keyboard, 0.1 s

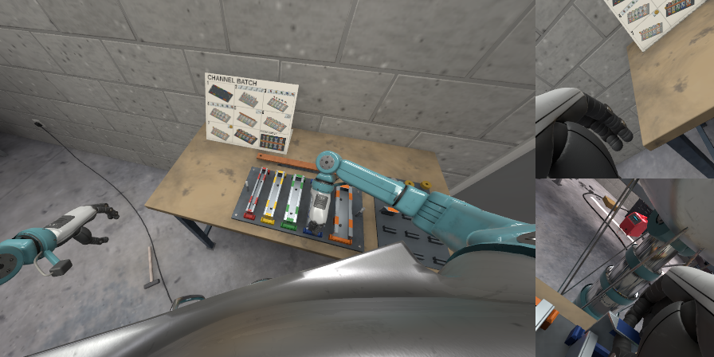R 156 583 210, -2 99 -15, -35 -15 -92, 0, tips 18 40 106, 19 54 107, 6 44 67. L -460 503 179, 0 99 14, -1 14 -99, 50, tips 15 -14 125, 21 -79 126, 4 -79 125. Base. Head -15 55. Camera 639, 0 82 57, 100 0 0

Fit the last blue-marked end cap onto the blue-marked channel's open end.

R> f6 w1
